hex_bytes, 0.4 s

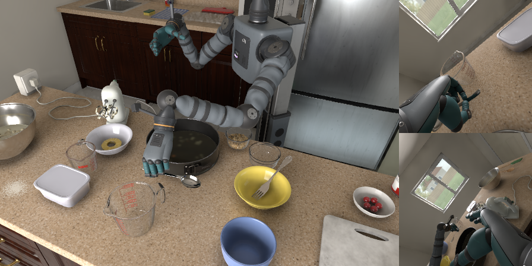R -118 380 1103, 41 10 -91, -91 16 -39, 96, tips 15 -12 123, 21 106 124, 4 106 125, -13 107 122, -28 104 102. L -129 613 621, 6 100 -2, 33 0 94, 0, tips 17 -37 105, 19 -54 108, 7 -44 70, -10 -41 62, -21 -40 56. Camera 688, 0 60 80, 100 0 0

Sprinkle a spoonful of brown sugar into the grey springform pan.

8008008008008008000008008008008008008008008008008008008008008008007E381A7F4800801838FED800800800800800800800800800800800800800800800
